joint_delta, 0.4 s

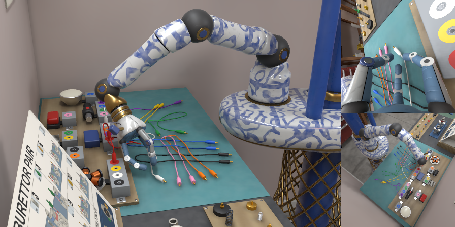R joints -36 63 -22 72 62 85 37, 450 357 863, -54 51 -67, 48 -47 -74, 24, tips 0 -20 146, 17 10 147, -17 10 146. Torso joints 538. Base. Camera 351 1390 1476, 4 -91 -41, -100 -4 1

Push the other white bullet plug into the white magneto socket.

R498503506510507489490500t500500500i500500499m500500500 B500500500
